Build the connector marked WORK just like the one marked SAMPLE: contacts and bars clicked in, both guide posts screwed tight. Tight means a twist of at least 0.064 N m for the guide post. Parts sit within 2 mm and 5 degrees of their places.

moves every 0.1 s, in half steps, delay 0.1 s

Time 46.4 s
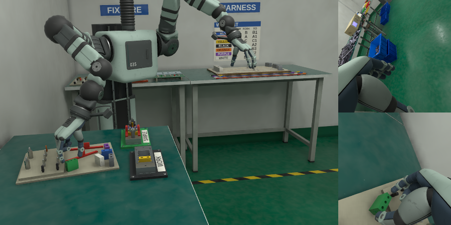C516 R428589459500600500428500430027t513512605i513566606m505537562r492534555e413499513 L581542588499600501434499575081t513510603i518411604m503411605r489410602e510457619

R500514502
R500508502
hold
hold
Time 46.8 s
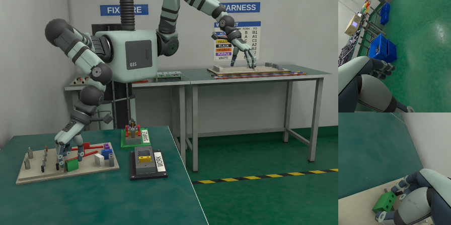C516 R427592459499600500428499430027t513512605i513566606m505537562r492534555e413501513 L581543588499600501434499575081t513510603i518411604m503411605r489410602e510457619

Rt500502500i500497500
Rt500505500i500494500
hold
Rt500505500i500494500
Rt500505500i500493500
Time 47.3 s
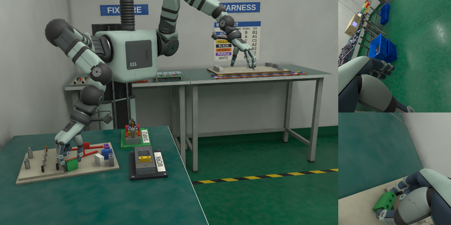C516 R427591459499600500428499430019t513516605i513560606m505537562r492534555e413501513 L581543588499600501434499575081t513510603i518411604m503411605r489410602e510457619

Rt500502499i500496499
Rt501506499i501493498m500500498r500500498
Rt501507499i501493498m500500497
Rt501509499i501493499r500500497
Rt500509499m500500497
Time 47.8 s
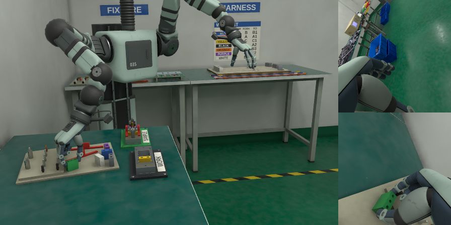C516 R427591459499600500428499430019t513516605i513559605m505537560r492534554e413501513 L581543588499600501434499575081t513510603i518411604m503411605r489410602e510457619

Rt500508499m500500497r500500498
hold
Ri500491498m500500497r500500498
R500494504
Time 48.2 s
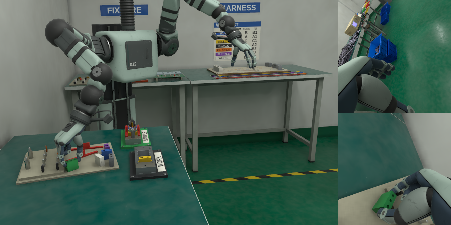C516 R427591459499600500428499430018t513517605i513560606m505537557r492534552e413501513 L581542588499600501434499575081t513510603i518411604m503411605r489410602e510457619

R504480504
R510466503500494500500r500501499
R524458503500474500500
R538460506500452500500
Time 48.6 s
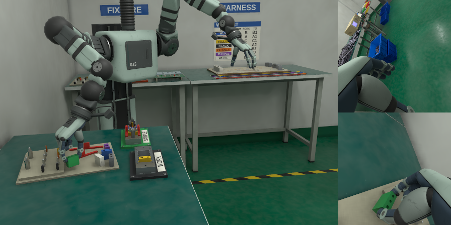C516 R429587459499600500431500428018t513517605i512559606m505537555r492534550e413499513 L581543588499600501434499575081t513510603i518411604m503411605r489410602e510457619

R548470507500436500500
R552480505500428498500
R554486505500424498500
R554490505500424500500
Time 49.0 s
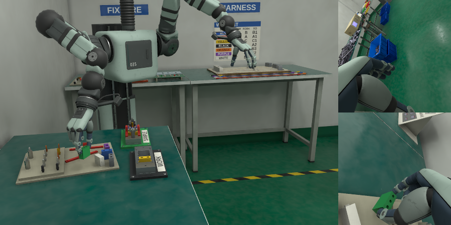C516 R439582460500600500471500404018t513517605i512559606m505537555r492535550e405494516 L581542588499600501434499575081t513510603i518411604m503411605r489410602e510457619

R556492507498424500500e460510508
R556494507500424498500e462516506
R556492505500424498500
R554492505498424500500
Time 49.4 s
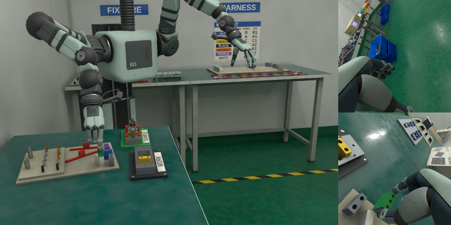C516 R451581460500600500526500403018t513517605i512559606m505537555r492535550e396495518 L581543588499600501434499575081t513510603i518411604m503411605r489410602e511457619

R556492507498424500500
R556492507500424500500
R554492507500424500500
R554494505498424500500
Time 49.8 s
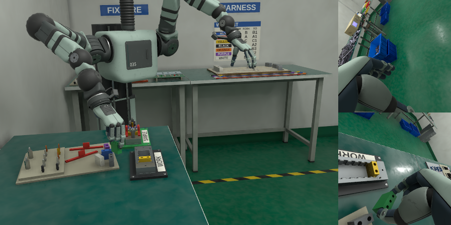C516 R463579461500600500573500432018t513517605i512559606m505537555r492535550e397496517 L581542588499600501434499575081t513510603i518411604m503411605r489410602e511457619

R554494505498424500500t499507498i502492498r500501499
R554496507500424500500
R554498507500426500500
R552504507500430500500
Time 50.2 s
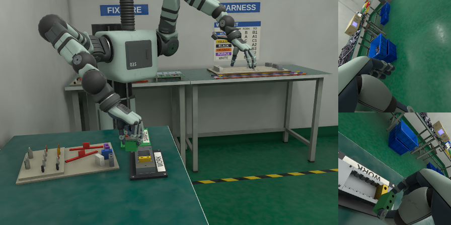C516 R476579461500600499599500487019t511516604i513558605m505537555r492536549e412499513 L581542588500600501434499575081t513510603i518411604m503411605r489410602e510457619

R538510506500452500500
R522512507500474498500
R508506504
R502500504
